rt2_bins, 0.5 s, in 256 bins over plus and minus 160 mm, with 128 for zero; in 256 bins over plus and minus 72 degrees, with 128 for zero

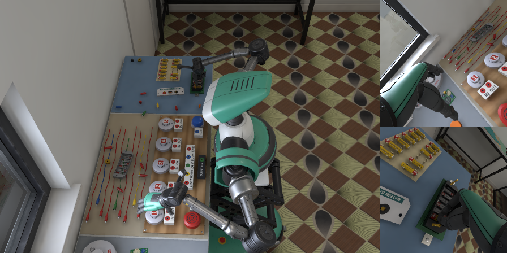R 249 -554 38, 0 15 -99, -1 -99 -15, 0, tips 15 38 125, 17 48 125, 7 44 69, -10 41 61, -22 40 55. L 359 375 245, 0 0 -100, -97 26 0, 96, tips 15 12 123, 21 -106 124, 4 -106 125, -13 -107 122, -28 -104 102. Base. Camera 144 1052 1563, 6 -64 -77, -100 -6 -4

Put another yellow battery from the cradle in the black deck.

0 173 104 166 122 122 128 229 128 116 129 127 142 129 128 128 133 128 127 130 127 127 130 128 128 128 128 128 128 0 128 128 128 128 128 128 128 128 128 128 128 128 128 128 128 128 128 128
